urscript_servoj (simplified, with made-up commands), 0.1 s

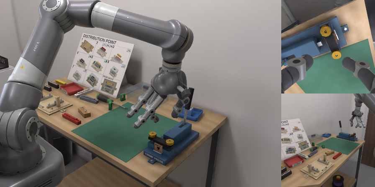R joints -33 47 -92 107 20 102 100, 487 -207 172, 4 11 -99, -92 39 0, 50, tips 0 -38 176, 30 121 160, 0 35 178, -30 121 160. Torso joints 662. Camera -176 -710 637, 66 62 -42, 68 -73 0
servoj([-0.5788, 0.8118, -1.5970, 1.8692, 0.3549, 1.7844, 1.7505])
rq_move(171)
set_thumb([0.000, -0.038, 0.176])
set_index([0.030, 0.121, 0.160])
set_middle([0.000, 0.035, 0.178])
set_ring([-0.030, 0.121, 0.160])
set_torso([0.662])

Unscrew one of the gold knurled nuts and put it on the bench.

servoj([-0.5627, 0.9490, -1.5913, 1.9156, 0.4766, 1.6972, 1.8187])
rq_move(185)
set_thumb([0.000, -0.033, 0.176])
set_index([0.030, 0.125, 0.156])
set_middle([0.000, 0.030, 0.178])
set_ring([-0.030, 0.125, 0.156])
